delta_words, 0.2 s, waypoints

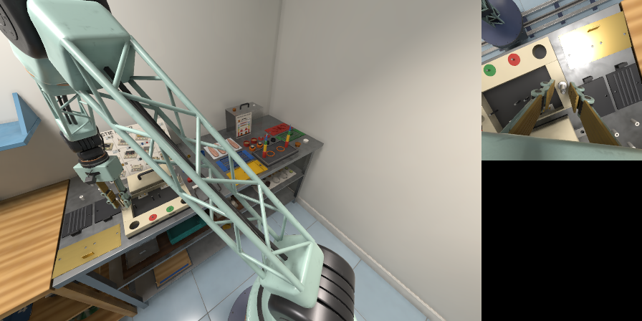R -569 646 455, 0 99 -11, -100 -1 -7, 40. Base. Camera 743, 0 64 76, 100 0 0

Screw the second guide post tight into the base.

R left 1 down 8 near 2 tipaway 6 close 6 B500500500
